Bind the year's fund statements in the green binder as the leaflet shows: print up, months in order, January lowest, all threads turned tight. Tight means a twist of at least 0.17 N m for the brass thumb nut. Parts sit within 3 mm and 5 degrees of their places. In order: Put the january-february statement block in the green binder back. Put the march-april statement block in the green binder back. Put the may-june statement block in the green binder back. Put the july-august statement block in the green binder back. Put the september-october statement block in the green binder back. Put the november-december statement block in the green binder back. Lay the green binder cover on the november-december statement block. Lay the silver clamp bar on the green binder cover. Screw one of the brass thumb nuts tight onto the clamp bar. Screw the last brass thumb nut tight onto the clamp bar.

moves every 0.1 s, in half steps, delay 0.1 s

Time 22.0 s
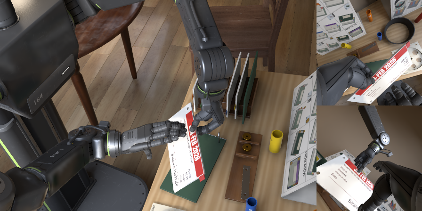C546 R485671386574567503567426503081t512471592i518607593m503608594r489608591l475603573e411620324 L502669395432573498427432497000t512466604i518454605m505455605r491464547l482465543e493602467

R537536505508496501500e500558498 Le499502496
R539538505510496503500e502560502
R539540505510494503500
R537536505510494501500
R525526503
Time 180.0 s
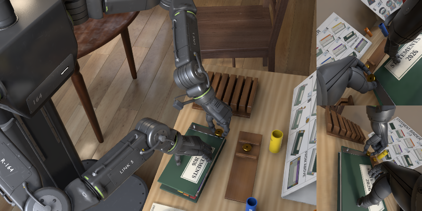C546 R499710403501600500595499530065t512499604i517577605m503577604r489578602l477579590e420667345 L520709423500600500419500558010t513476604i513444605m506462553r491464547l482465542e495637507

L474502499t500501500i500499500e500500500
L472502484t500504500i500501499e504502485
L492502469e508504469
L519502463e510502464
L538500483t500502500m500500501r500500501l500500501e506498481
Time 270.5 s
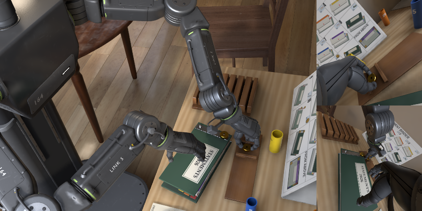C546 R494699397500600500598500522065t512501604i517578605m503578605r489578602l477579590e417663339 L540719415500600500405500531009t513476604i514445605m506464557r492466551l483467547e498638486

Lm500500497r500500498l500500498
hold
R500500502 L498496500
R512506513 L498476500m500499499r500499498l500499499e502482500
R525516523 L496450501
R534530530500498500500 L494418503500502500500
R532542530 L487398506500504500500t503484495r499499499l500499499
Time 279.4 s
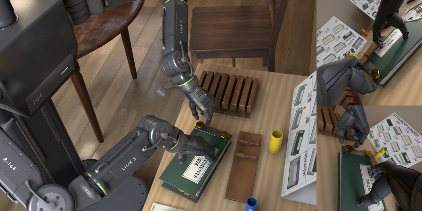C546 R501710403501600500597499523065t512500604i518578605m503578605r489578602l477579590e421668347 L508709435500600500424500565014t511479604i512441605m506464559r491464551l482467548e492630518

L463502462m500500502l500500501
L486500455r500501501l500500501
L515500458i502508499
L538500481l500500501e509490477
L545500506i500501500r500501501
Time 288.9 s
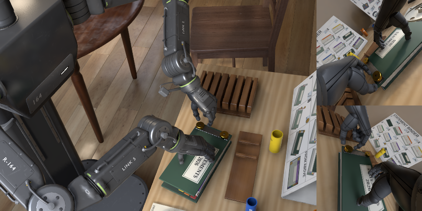C546 R501710403501600500597499523065t512500605i518578605m503578605r489578602l477579590e421668347 L509709435500600500424500565015t512480604i513441605m505464562r491467555l482467550e492630517

L460500471
L463502460
L486502455i501507500e518502455
L515500458i501509500e518492453
L538500481e509490477
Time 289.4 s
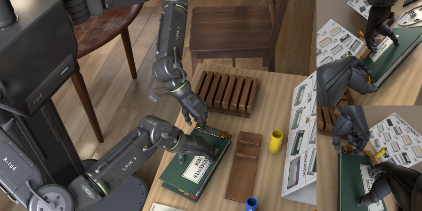C546 R501710403501600500597499523065t513500605i518578605m503578605r489578602l477579590e421668347 L503709429500600500424500565016t512480605i513440606m505464562r491467555l482467550e493632513

Rt503503500 L543500507i500501500
L542500527i500499500
Rm500508502 L541500535
Rt503502500 L534502528
Lt493491499
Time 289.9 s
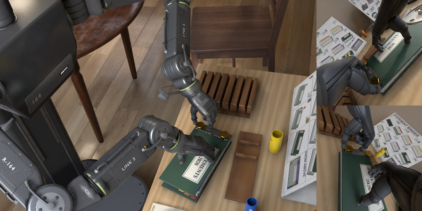C546 R501710403501600500597499523065t513502605i518578605m503579605r489578602l477579590e421668347 L511708431500600500424500565022t516488605i513441606m505464562r491467555l482467550e494630513

Rm500506501 L511502505t496491498
Lt499495499
Lt501500500
hold
L491500509
L475500523t501501500
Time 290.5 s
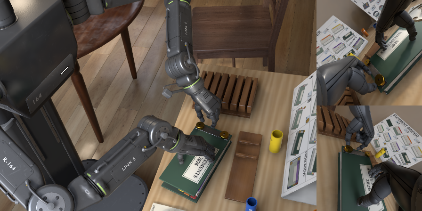C546 R501710403501600500597499523065t513500604i518578605m503578605r489578602l477579590e421668347 L513709433500600500424500565014t512479604i513441606m505464562r491467555l482467550e493630515

L461500523t501501500
L456500504500498500500
L459500481
L461502467e515504464
L474502457i501505499e519502457
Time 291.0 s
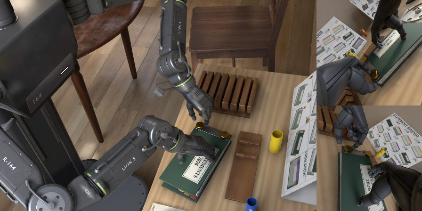C546 R501710403501600500597499523066t512500604i518578605m503578605r489578602l477579590e421668347 L506708435500600500423500564017t513480604i512437606m505464562r491467555l482467550e492631518

L502500453i502509499
Rt503504501m499508501 L528500468i501509498
L542500495i500502499
L543500519i500499500
L543500533
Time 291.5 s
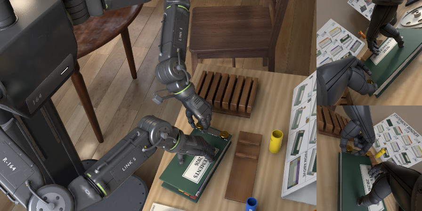C546 R501710403501600500597499523065t513500604i518578605m503578605r489578602l477579590e421668347 L507708428500600500423500564014t513480604i513443604m505464562r491467555l482467550e494631511

Rm500507502 L527500541t495498500i499499501
L502502544t492494499
L476502531t494491499
Rt504502501 L461502507t499497500e497502504
L457500481t501500500
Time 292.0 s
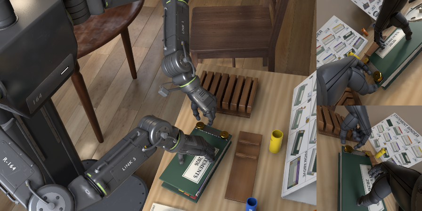C546 R501710403501600500597499523065t513500604i518578605m503578605r489578602l477579590e421668347 L509708435500600500423500564015t511480604i512441606m505464562r491467555l482467550e491631518

L459502467t502501500
L472502457
Rm500508501 L502502455i502509499
L530500468i502509498
Rt503503500 L541500493i500503499
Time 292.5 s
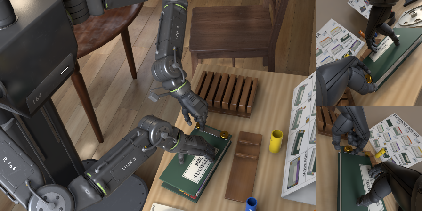C546 R501710403501600500597499523065t513500605i518578605m504578606r489578602l477579590e421668347 L503708430500600500423500564015t512480604i512440606m505464562r491467555l482467550e494632512

L543500519i500499500
L543500533
L527500541t496498500e487488536
L500502546t492493499
L474502532t494491499
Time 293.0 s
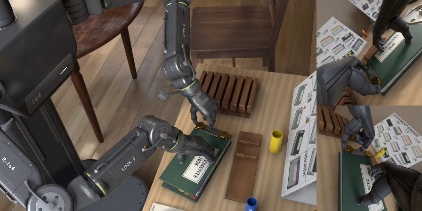C546 R501710403501600500597499523065t513502604i518578605m503579605r489578602l477579590e421668347 L511708432500600500423500564022t516487605i513441605m505464562r491467555l482467550e493631514

L461502507t499497499
L459502481t501500500
L461502467
L474502457i501505500
L502502453i501509499
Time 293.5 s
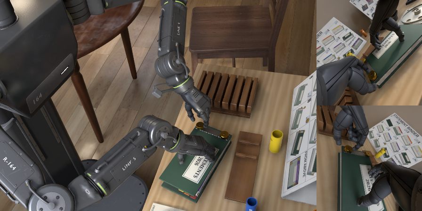C546 R501710403501600500597499523066t513500604i518578605m503578605r489578602l477579590e421668347 L505708433500600500423500564018t512480604i512434606m505464562r491467555l482467550e492632516

L528500468i501509499e514490468
L542500495i500502500
Rm499507501 L543500519
L541500533i499499500
L527500541
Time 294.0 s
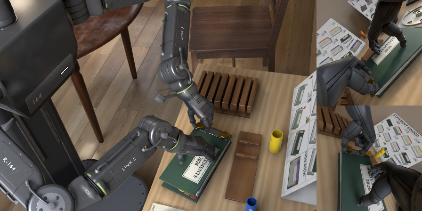C546 R501710403501600500597499523065t513501604i518578605m504579605r489578602l477579590e421668347 L508708429500600500423500564017t516482605i513442605m505464562r491467555l482467550e494631511

L502502544t493493499i500499500
L476502531t495491499
L461502507t499497500
L457500481t501500500
Rm500507502 L459502467
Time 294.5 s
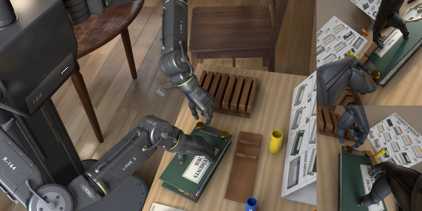C546 R501710403501600500597499523065t512500604i518578605m503578605r489578602l477579590e421668347 L508708435500600500423500564014t511479604i513441605m505464562r491467555l482467550e491631518

L474502457t501501500i501505500e518504455
Rt504503501 L502502453i502510499
L528500468i501509499
L541500493i500502499
L543500519i499499500
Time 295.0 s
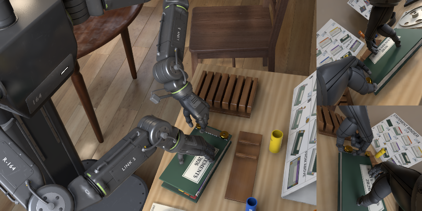C546 R501710403501600500597499523065t513501605i518578605m503578605r489578602l477579590e421668347 L505708428500600500423500564014t512480604i513442605m505464562r491467555l482467550e494632511

Rm500507501 L543500533
L529502541
L502502546t493494499
L480502529t494491499
L473502495t498497499e502500498
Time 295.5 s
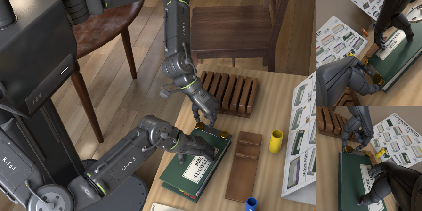C546 R501710403501600500597499523065t513501605i518578605m503579605r489578602l477579590e421668347 L511708434500600500423500564017t513482605i513441605m505464562r491467555l482467550e492631516

L480500472t501500500
hold
Rt503502500
hold
hold
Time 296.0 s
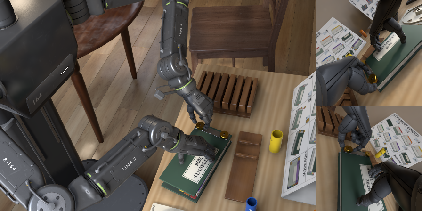C546 R501710403501600500597499523065t513500605i518578605m504578605r489578602l477579590e421668347 L507708432500600500423500564015t512480604i512441605m505464562r491467555l482467550e493631515

hold
L502502498
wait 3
Rt503503501 L502502500500496500500
L502502502500490500500
L502504502500486500500
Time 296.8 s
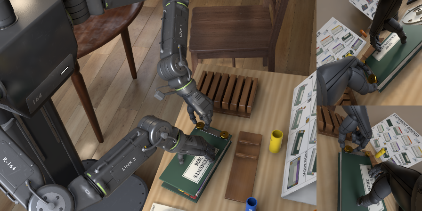C546 R501710403501600500597499523065t513500604i518578605m503578605r489578602l477579590e421668347 L507709431500600500423500563015t513480604i512441605m505464562r491467555l482467550e493631514

L502504502500484500500
L502504500500488500500
hold
hold
hold
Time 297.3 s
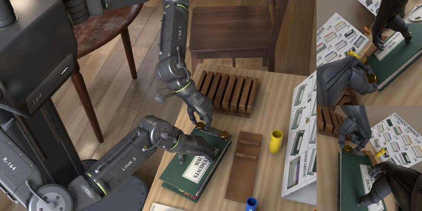C546 R501710403501600500597499523065t513500605i518578605m503578605r489578602l477579590e421668347 L507709432500600500418500557015t513480604i512441605m505464562r491467555l482467550e493632513

Lt500498500i500502500
Rm499507501 L502502500502498500500t500496500i500505500
Lt500496500
Lt500501500i500505500
Lt500494498i501506498
L500502500500502500500t502480493i503518493m500500498r500499498l501500499
L500502500500506500500t503468487i505528486m501500497r500500497l501500498
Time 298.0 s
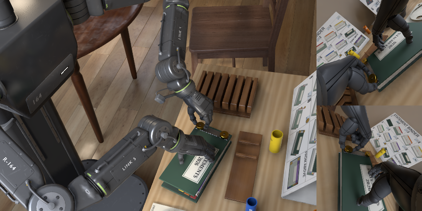C546 R501710403501600500597499523065t513501605i518578605m503578605r489578602l477579590e421668347 L508709432500600501417500556012t513479604i513445605m505464562r491467555l482467550e494632513

Rm500507502 L500500500500512500500t504466484i506531484
L502500498500520500500t504467485m500500497r500500498l501500498
Rt503503500 L502500498500528500500m500500497r500500498l501500498
L502500498500532500500r500500498
L502500500500534500500m500500497r500500498l500500498
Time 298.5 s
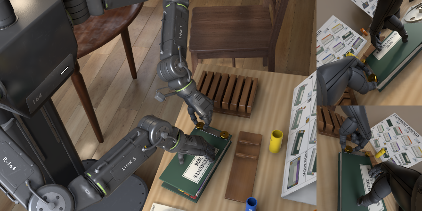C546 R501710403501600500597499523065t513500605i518578605m503578605r489578602l477579590e421668347 L508709432500600501423500564009t513476604i513446605m505464558r492466552l483467547e493632514

L502500498500536502500e497482510
Rm500507501 L502500498500536502500m500500497r500500498l500500498
L502500498500536500500
L500500498498536500500e497488508
L500500500500536500500t502467484m500499499r500499499l500499499
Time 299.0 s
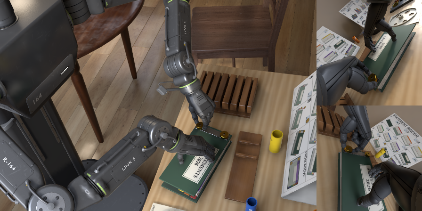C546 R501710403501600500597499523065t513500604i518578605m503578605r489578602l477579590e421668347 L508709432500600501441499581009t514477604i513446605m506464554r492467549l482467544e492629516

L500500500500536500500e498492502
L500500498500536500500e500492502
L500500498500536500500e502494500
L500500498500536502500t502468485m500499500r500499499l500499499e502494500
L502500498500536502500
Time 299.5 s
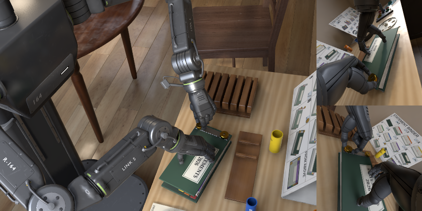C546 R501710403501600500597499523065t513500604i518578605m503578605r489578602l477579590e421668347 L508709432501600501463500593009t514476604i513446605m506463553r492466548l482466543e492627517

L502500498500536500500e503492494
Rt503504501 L502500500500536500500e503498496
L500500500500536500500r499499500
L500500498500536500500
L500500498500536500500
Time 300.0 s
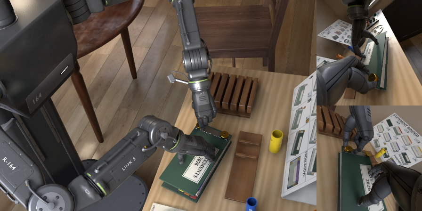C546 R501710403501600500597499523065t513500604i518578605m503578605r489578602l477579590e421668347 L508709432500600501488499599009t514476604i513446605m506462553r492465547l482465542e493626515

L500500498500536500500
Rm500507502 L500500498498536500500
L500500500498536500500
L500500500498536500500
L500500500500538500500
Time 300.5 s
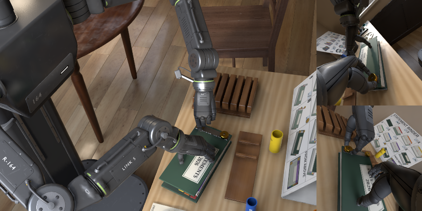C546 R501710403501600500597499523065t513500604i518578605m503578605r489578602l477579590e421668347 L508709431500600500512500599010t514476604i513446605m506462553r491464547l482465542e493629515

L500500498500538500500
L500500498500536500500
L500500500500536500500
L500500500500536500500t500468485
L500500500500536500500
